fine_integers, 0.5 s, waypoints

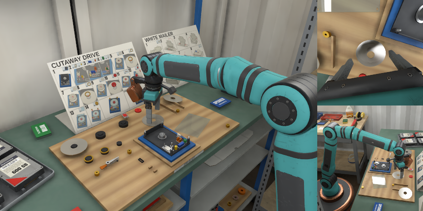R 735 -211 48, 0 0 -100, -33 94 0, 105. Base. Camera 170 556 647, 50 -71 -51, -81 -58 1
73487,-21080,4767,5233,-30970,-58,10457,0,0,0

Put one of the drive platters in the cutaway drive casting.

73572,-20888,2522,5237,-30963,-61,10457,-1,-7,-1
